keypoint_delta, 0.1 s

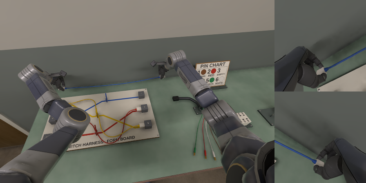R 153 557 621, 0 100 0, -14 0 99, 5, tips 15 32 124, 17 59 126, 6 44 64, -10 41 57, -21 41 51. L -441 557 518, 0 100 2, 19 1 -98, 4, tips 15 -33 124, 16 -60 125, 6 -44 64, -10 -41 57, -21 -40 52. Base. Head -9 49. Camera 640, 0 75 66, 100 0 0

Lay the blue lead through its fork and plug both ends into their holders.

R486469481499500504501500494t503518494i502483493m500501498r499501499l500501499 L485469482500501505501501496t502483494i502516494m500500499r499500499l500500500 B500500500 E499500
